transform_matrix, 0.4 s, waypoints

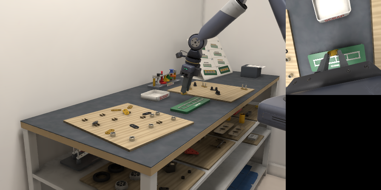R 495 225 77, 20 8 -98, 40 -92 0, 31. Base. Camera -447 1120 381, 79 -55 -25, -57 -82 1
matrix: 0.895 0.397 0.203 0.495 0.388 -0.918 0.085 0.225 0.220 0.003 -0.976 0.077; gripper: 0.031
base: 0.000 0.000 0.000

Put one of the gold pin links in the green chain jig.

matrix: 0.904 0.339 0.259 0.434 0.325 -0.941 0.097 0.280 0.277 -0.004 -0.961 0.067; gripper: 0.000
base: 0.000 0.000 0.001
